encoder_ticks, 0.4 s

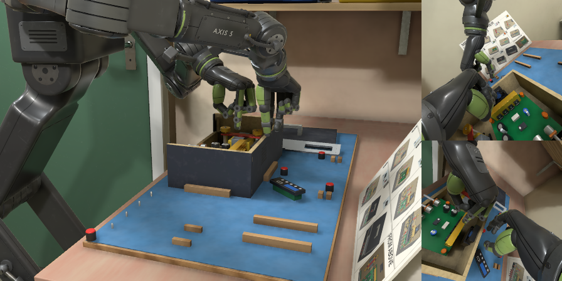R joints 82 46 -95 91 107 -48 -40, 502 -139 136, 0 0 -100, 26 96 0, 24, tips 15 28 124, 24 66 126, 7 66 125, -10 40 66, -21 39 60. L joints 34 8 -61 112 5 -74 47, 432 -114 133, 19 -25 -95, -86 42 -28, 0, tips 21 -44 81, 18 -46 124, 6 -44 75, -10 -40 66, -22 -38 60. Torso joints 445. Base. Camera 532 -1081 390, -16 94 -29, 99 16 -1
2982,2575,965,3086,3267,1503,1596,24,15,28,124,24,66,126,7,66,125,-10,40,66,-21,39,60,2436,2142,1356,3317,2100,1207,2578,0,21,-44,81,18,-46,124,6,-44,75,-10,-40,66,-22,-38,60,445,0,0,2048

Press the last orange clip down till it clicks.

2981,2575,965,3086,3267,1502,1595,24,15,28,124,24,66,126,7,66,125,-10,40,66,-21,39,60,2361,2194,1413,3332,2066,1206,2661,0,21,-44,81,17,-48,124,6,-44,75,-10,-40,66,-22,-38,60,445,0,0,2048
